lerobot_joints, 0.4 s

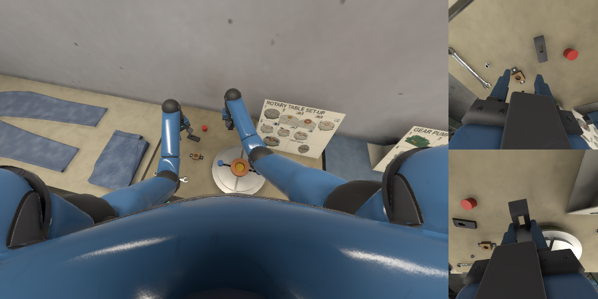R joints -16 31 68 0 -98 21, 600 -65 147, 1 0 -100, -9 -100 0, 32. L joints -1 18 90 0 -108 38, 539 205 155, 0 0 -100, 59 -81 0, 53. Torso joints 836. Base. Camera 92 -2 889, 42 -2 -91, -5 -100 0
{"right_j1.pos": -16.1, "right_j2.pos": 31.1, "right_j3.pos": 67.7, "right_j4.pos": 0.0, "right_j5.pos": -98.2, "right_j6.pos": 21.1, "right_grip.pos": 34, "left_j1.pos": -1.3, "left_j2.pos": 17.7, "left_j3.pos": 90.4, "left_j4.pos": 0.1, "left_j5.pos": -108.3, "left_j6.pos": 37.6, "left_grip.pos": 56, "t1.pos": 835.9, "forward.pos": 0.0, "left.pos": 0.0, "turn_left.pos": 0.0}

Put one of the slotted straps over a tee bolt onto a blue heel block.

{"right_j1.pos": -13.8, "right_j2.pos": 12.9, "right_j3.pos": 97.6, "right_j4.pos": 0.2, "right_j5.pos": -110.5, "right_j6.pos": -11.6, "right_grip.pos": 0, "left_j1.pos": -4.9, "left_j2.pos": 26.3, "left_j3.pos": 66.5, "left_j4.pos": 0.1, "left_j5.pos": -92.9, "left_j6.pos": 61.2, "left_grip.pos": 59, "t1.pos": 836.1, "forward.pos": 0.0, "left.pos": -0.1, "turn_left.pos": 0.0}
